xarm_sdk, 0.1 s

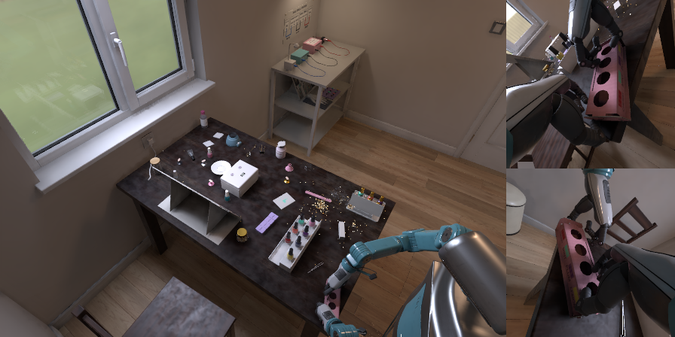R 383 -104 776, 1 1 -100, 56 83 1, 22, tips 17 21 106, 17 72 107, 6 43 74. L 387 28 760, 3 -3 -100, -72 69 -5, 22, tips 16 -21 106, 16 -73 108, 6 -44 74. Base. Camera 454 541 2058, 31 -64 -71, -90 -44 0
right.set_servo_cartesian([383.3, -103.6, 775.8, 179.2, 0.0, 145.7])
right.set_gripper_position(195)
right.move_thumb(16.5, 20.8, 106.1)
right.move_index(16.7, 72.0, 107.1)
right.move_middle(6.2, 43.5, 74.0)
left.set_servo_cartesian([387.2, 28.0, 760.4, -177.3, 0.0, -133.7])
left.set_gripper_position(196)
left.move_thumb(16.2, -20.9, 106.4)
left.move_index(16.5, -72.7, 108.0)
left.move_middle(6.2, -43.6, 74.4)
base.move(0.0, 0.0, 0.0)

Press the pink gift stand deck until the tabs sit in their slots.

right.set_servo_cartesian([382.6, -104.5, 766.9, 179.6, -0.2, 145.7])
right.set_gripper_position(231)
right.move_thumb(17.3, 19.5, 107.2)
right.move_index(15.7, 77.5, 110.1)
right.move_middle(6.2, 43.4, 74.1)
left.set_servo_cartesian([389.2, 23.8, 760.3, -177.4, 0.0, -133.7])
left.move_thumb(16.9, -21.5, 106.3)
left.move_index(16.9, -72.7, 107.9)
left.move_middle(6.3, -43.7, 73.8)
base.move(0.0, -0.1, 0.0)
